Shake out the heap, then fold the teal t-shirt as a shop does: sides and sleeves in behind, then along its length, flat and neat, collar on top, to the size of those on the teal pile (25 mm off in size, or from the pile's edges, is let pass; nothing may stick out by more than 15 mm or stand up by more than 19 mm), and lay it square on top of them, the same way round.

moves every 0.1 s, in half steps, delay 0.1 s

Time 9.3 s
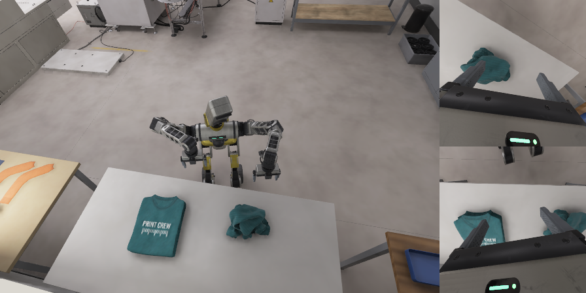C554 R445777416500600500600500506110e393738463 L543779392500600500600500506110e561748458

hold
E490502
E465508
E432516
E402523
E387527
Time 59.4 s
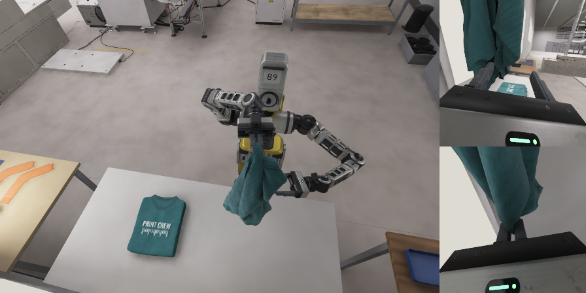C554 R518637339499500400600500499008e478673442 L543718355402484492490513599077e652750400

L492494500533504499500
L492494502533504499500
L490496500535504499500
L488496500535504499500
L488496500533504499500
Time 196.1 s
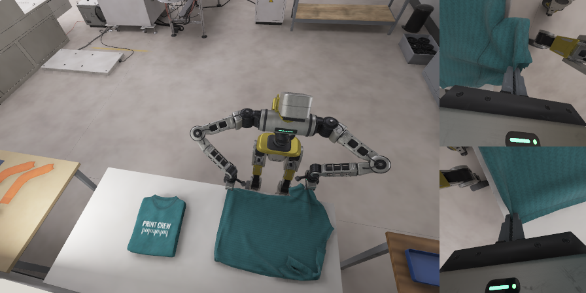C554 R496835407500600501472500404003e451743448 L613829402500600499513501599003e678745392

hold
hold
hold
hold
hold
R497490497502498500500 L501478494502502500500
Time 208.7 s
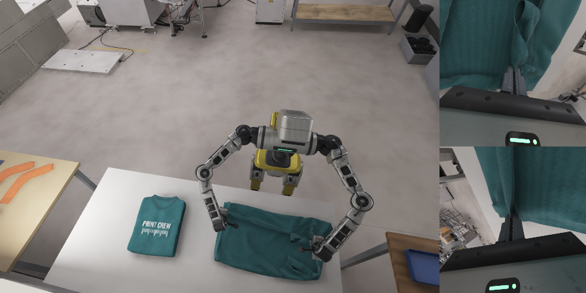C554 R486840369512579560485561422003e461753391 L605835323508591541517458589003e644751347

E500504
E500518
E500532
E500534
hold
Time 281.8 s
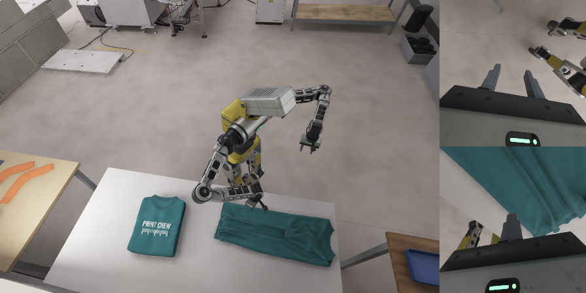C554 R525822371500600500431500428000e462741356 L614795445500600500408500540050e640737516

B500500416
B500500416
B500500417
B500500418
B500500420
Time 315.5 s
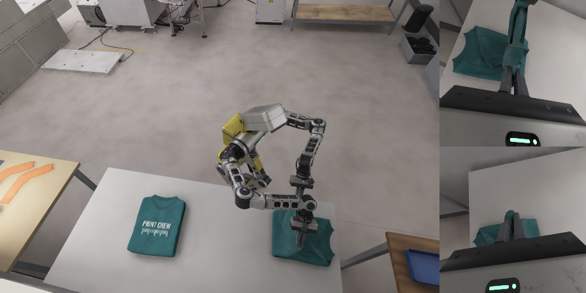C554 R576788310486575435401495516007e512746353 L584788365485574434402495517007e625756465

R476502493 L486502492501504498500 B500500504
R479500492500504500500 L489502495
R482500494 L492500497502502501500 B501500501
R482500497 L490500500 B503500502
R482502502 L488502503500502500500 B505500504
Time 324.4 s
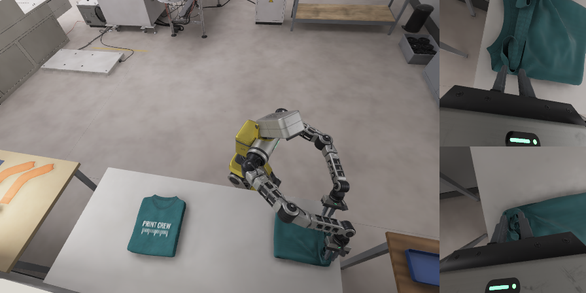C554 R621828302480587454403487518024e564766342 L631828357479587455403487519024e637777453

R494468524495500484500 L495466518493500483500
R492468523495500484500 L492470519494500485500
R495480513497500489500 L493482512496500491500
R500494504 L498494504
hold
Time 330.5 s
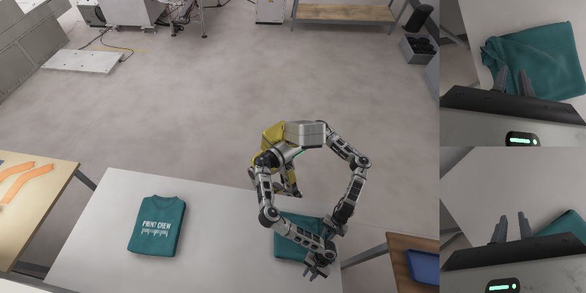C554 R587821280471587460419500558024e540760335 L619821324470587460419500559024e673770408

E555525
E560528
E544521
hold
hold
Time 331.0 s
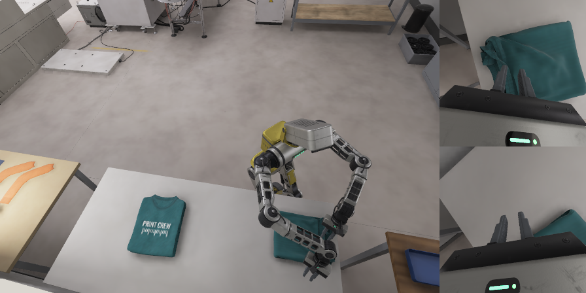C554 R587821280471587460419500558024e540760335 L619821324470587460419500559024e673770408

hold
hold
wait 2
R521502520506492496483 L500502525506494496483
R540504539513486494500 L501504549513486492500
R545504547515484492500 L500504557515482492500
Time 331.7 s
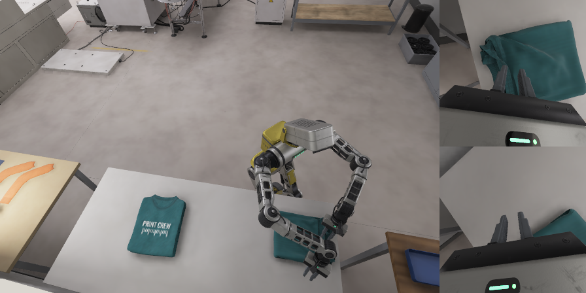C554 R589821281473588461418500557009e540760335 L619821326472588461418500558012e673769409

R544506544516484491500 L499508552516482491500
R541510541516484491500 L500508551516484491500
R539510541516482491500 L499510548516484491500
R538510538516482491500 L502510545516484491500
R533512532515484492500 L499512542516484491500
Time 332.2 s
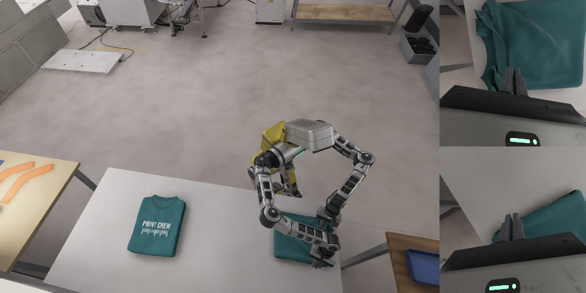C554 R600823293486594470410500543004e541761335 L619823340485594470410500543004e675764410

R530514529513484492500 L500514538515482492500
R527514528514484490500 L501514534515482492500
R523514525516484491500 L501514530516484491500
R519514519516484491500 L501516523516484491500
R515516513516484491500 L501516515516484491500
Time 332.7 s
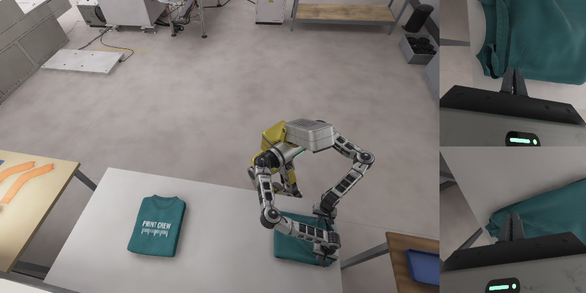C554 R608826301497598483404502529004e542763334 L619826350497598482404502529004e673762409

R508516509513484492500 L501516511515484492500
R503518505508490494500 L500520506
R501522503 L501524503
R500526500 L502526501501500498500
R500532500 L500530500
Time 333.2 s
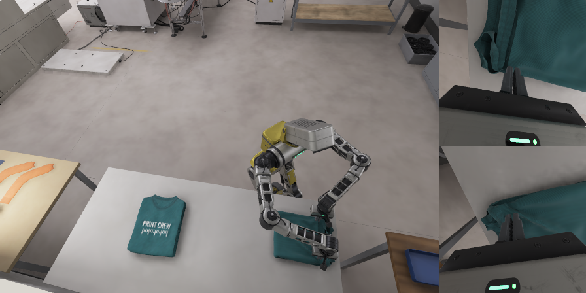C554 R610831303504600492402506519004e541767334 L619832353503600492402505519004e669763406

R500536500 L500536500500500500500
R500538500 L500540500
R500542500 L500540500
R500540500 L500538500500500500497
R500526500 L500524500
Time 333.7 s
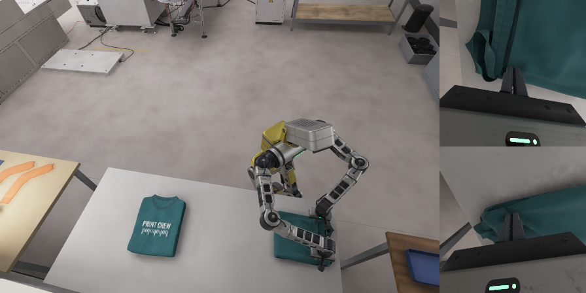C554 R610841303504600492402505519004e542772334 L619841353504600492402505519004e668769405

L500508500500500500505
L500502500
hold
hold
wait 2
R505502497500500500513 L506502500500500500513
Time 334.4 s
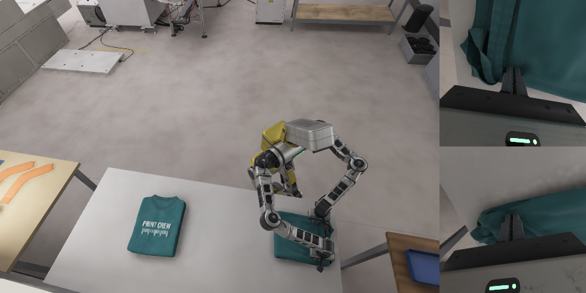C554 R610844303504600492402506519004e543773334 L619844353504600492402505519003e668770405

R511502497500500500525 L511502497500500500525
R515502499 L516502497
R513502498502500501512 L513502498500500500513
R514502496 L516502497
R513502498500500500513 L514502496500500500512
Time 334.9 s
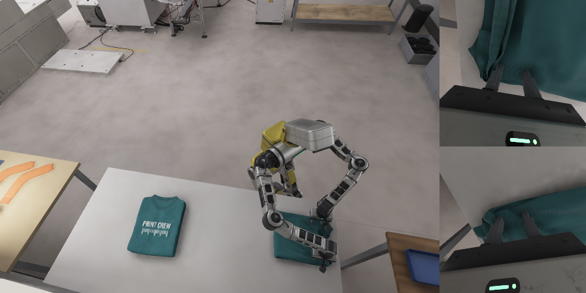C554 R613844303504600493402505519040e547773335 L623844352504600492402505519041e669770406

R513502498 L516502497
R514502496500500500512 L516502497500500500513
R516502497 L516502497
R513502498500500500513 L516502497500500500513
R514502496 L516502497
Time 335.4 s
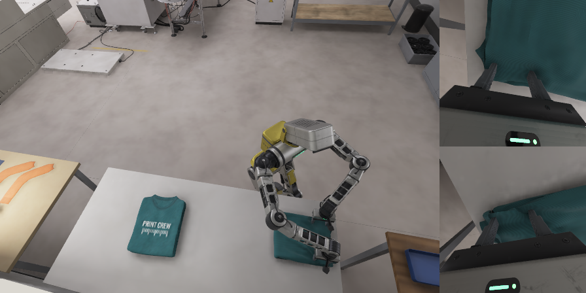C554 R617844302504600492402505519078e551774335 L626844352504600492402505519078e672770407

R514502496500500500512 L516502497500500500512
R516500497 L516504497
R513498498 L514500496
R509480499 L511482497
R504462499 L507462498
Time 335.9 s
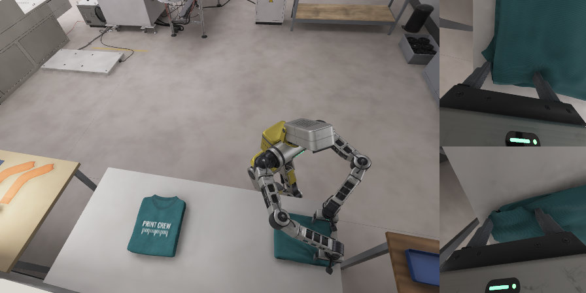C554 R620843301503600492402505519090e554774336 L629843351503600492402504519090e673770408

R502450501 L500450500
R500448500e497468497 L500448500
R500450500 L500450500
R500454500 L500454500
R500472500 L500472500
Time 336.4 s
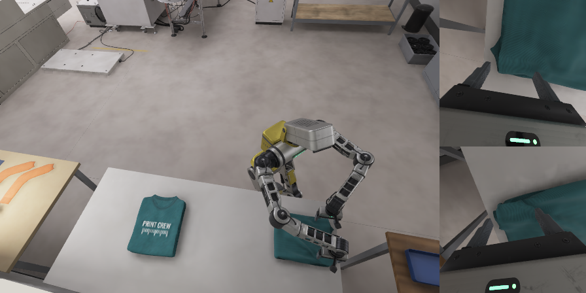C554 R621830302504600492402505519090e553767335 L630830351503600492402505519090e674763409

hold
L500500500
R500500500
R496500501500500500460
R476500502500500500460
R454500506499500502460
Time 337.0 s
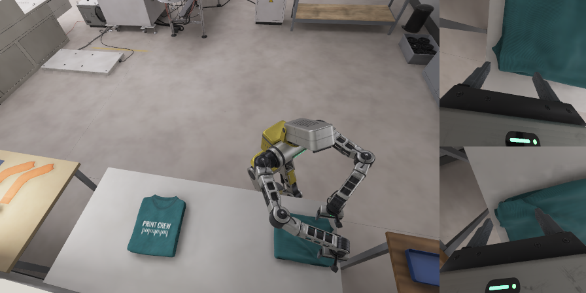C554 R620827302504600492402505519081e553766335 L630828351504600492402505519090e674761410

R444500509501500503460
R442502510
R427504511
R410504512501500503500
R407504513
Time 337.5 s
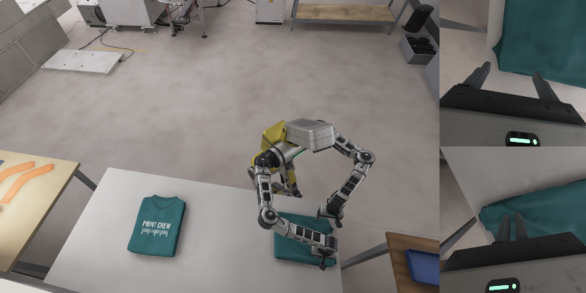C554 R605828304503600493402504519011e537765334 L630828351503600492402505519090e674761410

R415506514
R424508513503500503500
R432508509
R444508509501498503500
R455510508501500503500
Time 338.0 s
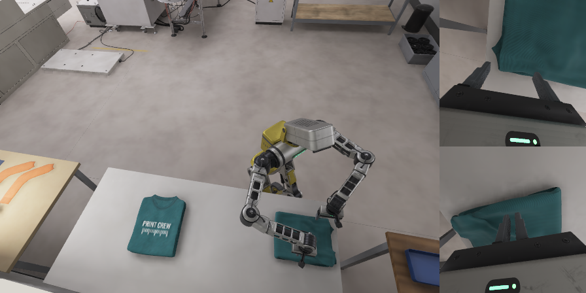C554 R583829307501600494402502519011e516765338 L630828351503600492402505519090e674761410

R466512506503500503500
R478514503
R489522501501500503500
R496532501
R500540500
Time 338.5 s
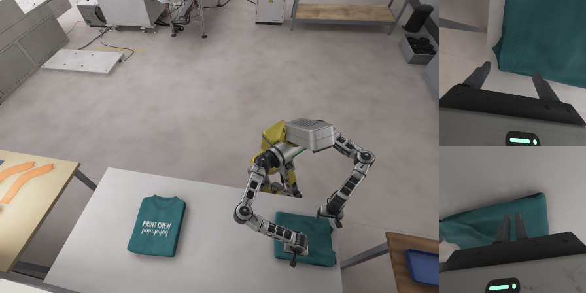C554 R575833308499600495402500518011e510767341 L630828351504600492402505519090e674761410

R500544500
R499540502
R497530501
R496514499
R494504500
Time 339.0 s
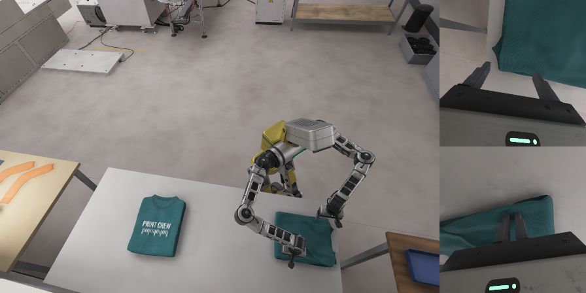C554 R574843308499600495402500518011e511770340 L630828351504600492402505519090e674761410

R489500503
R486500504
R484500503
R482502504
R478502503
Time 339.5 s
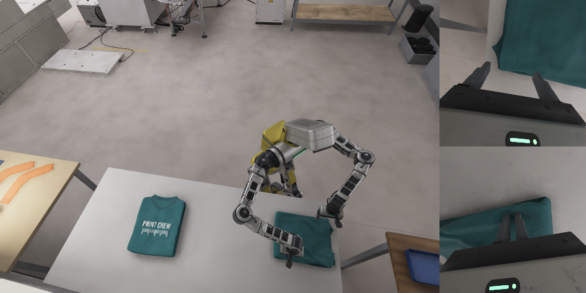C554 R571844309499600495402500518011e509770341 L630828351504600492402505519090e674761410

R478500503
R486500504
hold
hold
hold
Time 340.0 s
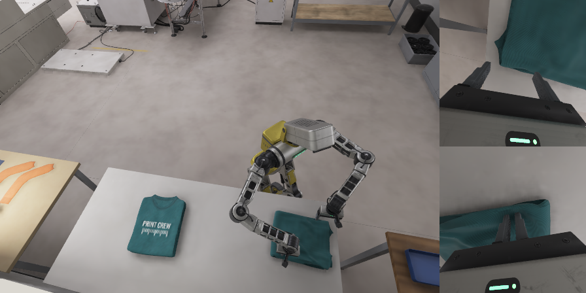C554 R567844309499600495402500519011e505770343 L630828351504600492402505519090e674761410

R500498500500500500511
R501482498e498488499
R503464499
R504458499
R507460498
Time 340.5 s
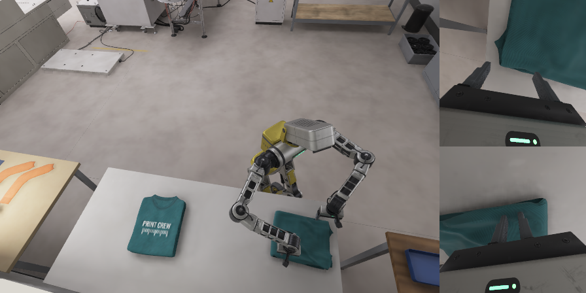C554 R568839309499600495402500518022e505768343 L630828351504600492402505519090e674761410

R507466498
R509474499500498500522
R511484497500484500500
R512488496499470502500
R514490496501464503500
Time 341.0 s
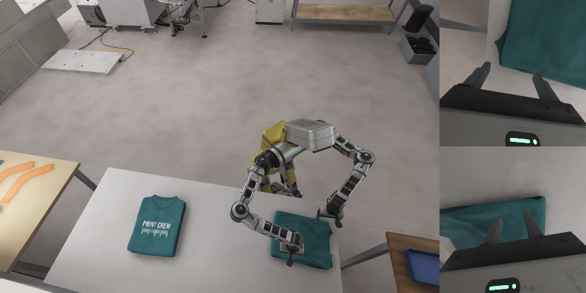C554 R570832309499600495401500511044e506766343 L630828351504600492402505519090e674761410

R518490496501462503500
R521490494499462502500
R523492493499462502500
R525492494501462503500
R528494492502462501500e527488490
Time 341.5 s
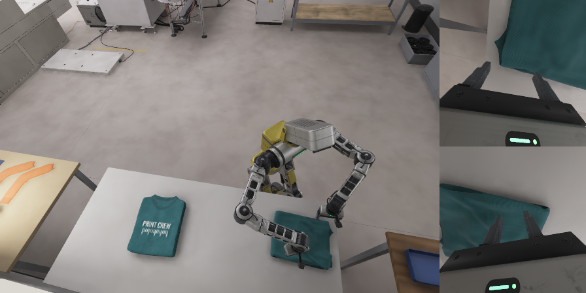C554 R575829307499600495403497475044e510766341 L630828351504600492402505519090e674761410

R531494489500462500500e527492490
R533494490499464502500e531494489
R535494491501464503500e535494489
R538494487499462502500e535500489
R541494486499462502500e542498489
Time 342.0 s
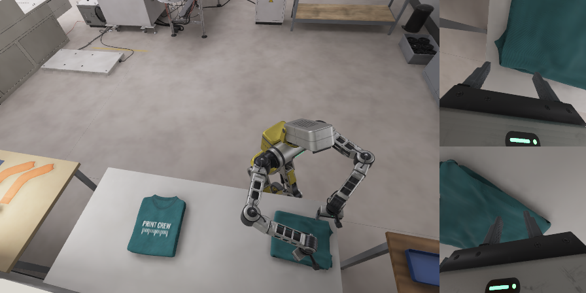C554 R584827305499600495418496443044e519764338 L630828351504600492402505519090e674762410

R542498487499462502500e541498491
R547496484499462502500
R547496484501464503500
R549498485501464503500
R552498484500462500500
